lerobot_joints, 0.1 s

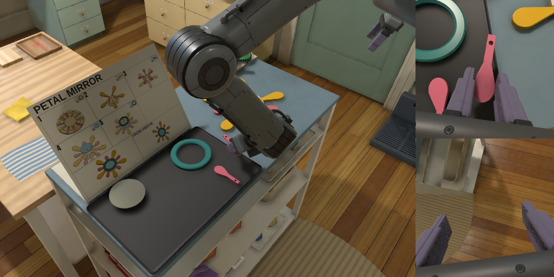R joints 5 60 -26 101 -58 -19 -131, 403 -342 136, 22 29 -93, 74 -67 -3, 94. L joints -14 71 -81 114 52 -32 -120, 178 369 68, 58 7 -81, 11 -99 -1, 29. Torso joints 662. Base. Camera -431 747 813, 64 -30 -71, -42 -91 0
{"right_j1.pos": 4.7, "right_j2.pos": 59.8, "right_j3.pos": -25.9, "right_j4.pos": 101.1, "right_j5.pos": -58.3, "right_j6.pos": -19.0, "right_j7.pos": -130.5, "right_grip.pos": 100, "left_j1.pos": -13.6, "left_j2.pos": 70.6, "left_j3.pos": -81.4, "left_j4.pos": 113.8, "left_j5.pos": 51.5, "left_j6.pos": -32.4, "left_j7.pos": -119.6, "left_grip.pos": 30, "t1.pos": 662.4, "forward.pos": 0.0, "left.pos": 0.0, "turn_left.pos": 0.0}

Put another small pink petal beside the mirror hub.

{"right_j1.pos": 4.7, "right_j2.pos": 59.8, "right_j3.pos": -25.9, "right_j4.pos": 101.1, "right_j5.pos": -58.3, "right_j6.pos": -19.0, "right_j7.pos": -130.5, "right_grip.pos": 100, "left_j1.pos": -9.0, "left_j2.pos": 69.4, "left_j3.pos": -79.8, "left_j4.pos": 115.0, "left_j5.pos": 43.7, "left_j6.pos": -33.2, "left_j7.pos": -123.6, "left_grip.pos": 22, "t1.pos": 662.4, "forward.pos": 0.0, "left.pos": -0.2, "turn_left.pos": 0.0}
